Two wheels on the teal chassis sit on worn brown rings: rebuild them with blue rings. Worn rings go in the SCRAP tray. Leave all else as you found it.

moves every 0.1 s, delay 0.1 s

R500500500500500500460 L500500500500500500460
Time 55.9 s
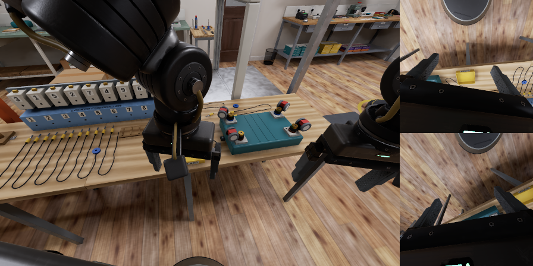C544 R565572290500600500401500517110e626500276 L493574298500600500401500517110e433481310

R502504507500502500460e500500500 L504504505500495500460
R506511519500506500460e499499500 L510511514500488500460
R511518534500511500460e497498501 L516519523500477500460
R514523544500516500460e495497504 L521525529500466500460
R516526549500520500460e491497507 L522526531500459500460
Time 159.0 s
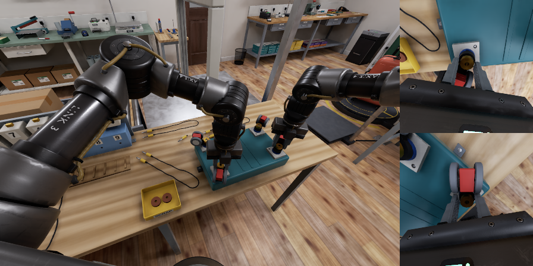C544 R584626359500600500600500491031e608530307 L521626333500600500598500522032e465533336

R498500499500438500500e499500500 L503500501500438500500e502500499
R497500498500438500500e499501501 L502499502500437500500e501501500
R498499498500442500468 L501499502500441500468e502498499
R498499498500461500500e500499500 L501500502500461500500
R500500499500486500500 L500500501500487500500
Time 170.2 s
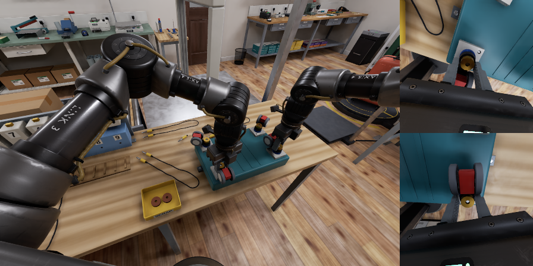C544 R583626358500600500567500575032e608530307 L522626333500600500576500565031e465534336

R498500497500440500468 L502499502500446500468
R499500497500460500500 L501499502500464500500
R500500499500486500500 L500500501500488500500
R500500500500520500500 L499501499500519500500
R500500502500546500500 L498501498500542500500e502489497
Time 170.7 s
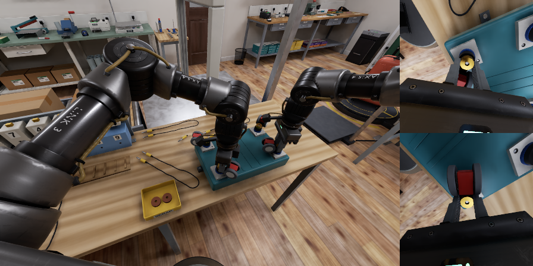C544 R583626358500600500507500600025e608530307 L522626334500600500528500596025e465534336

R501500502499560500500 L498501498500556500500
R502500502500562500500 L497501498500558500500
R502500501500563500500 L497501498500559500500
R502500501500563501500 L497501499500558500500e503486495
R503500500500563501500e504506499 L497501499500558500500
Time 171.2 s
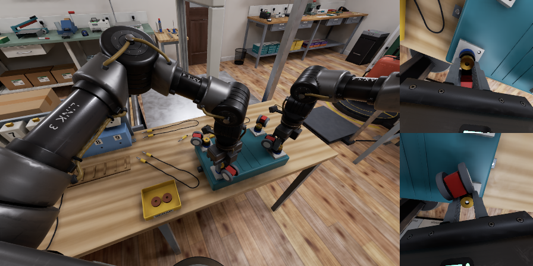C544 R583626359500600500588500548025e611537307 L521626333500600500594500535025e466528334

R503500499500563501500e501501500 L496501500500559500500
R502500499499562500500e501498499 L497501501500558500500
R502500498499563501500e502501499 L497501501500558500500
R502500498499563501500e502501499 L497501502500558500500
R502500498500559500500e503499498 L498501502500555500500
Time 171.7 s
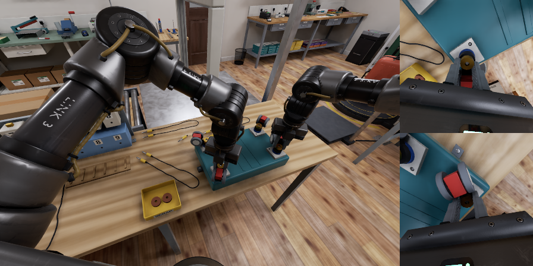C544 R585626359500600500584501446024e612537307 L520626333500600500580500441025e468521331

R501500499500539500500 L499501501500537500500
R500500499500518500500 L499500500
hold
hold
hold
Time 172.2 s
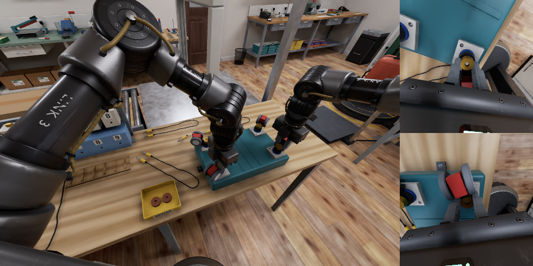C544 R586626359500600501553501415025e612537307 L519626334500600500549500413024e469519330

hold
hold
L498500499
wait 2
R498498498499516500500 L498498500500515500500
R499497497499528501500e499496500 L498497500500527500500
R498496497500524501500 L498496500500524500500
R496496497500512501500
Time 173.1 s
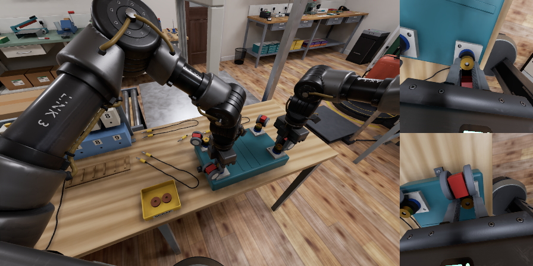C544 R586626358500600500532500405025e612536306 L519626333499600499528499404024e469518329

hold
R495496498500503501500
hold
hold
R495496498500502501510 L499496500501503499510
R495496498500502501507 L499496500501503499507
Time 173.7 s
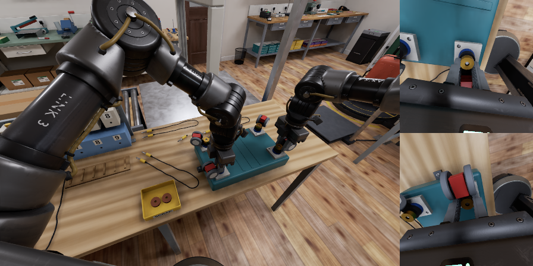C544 R586626358501600501530500405024e612536306 L519626333499600499526499404024e469517329

hold
L499499498
R500495501 L500494499
R500485500 L500482499
R500471499500500500538e498476495 L496467498500500500538
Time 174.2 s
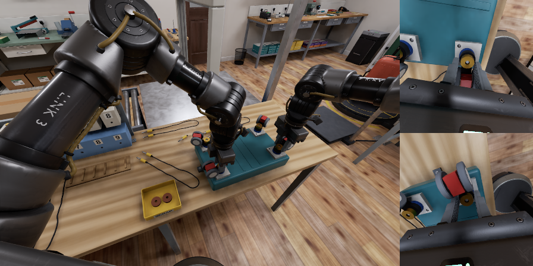C544 R585624358500600500528500404031e612534306 L519623334500600500524500403031e468515328

R502459496e498465491 L490458498
R507459488e507467485 L477460499
R515467475e521475477 L462470499
R522479465e530478470 L449482499
R526487459e533481466 L444490499
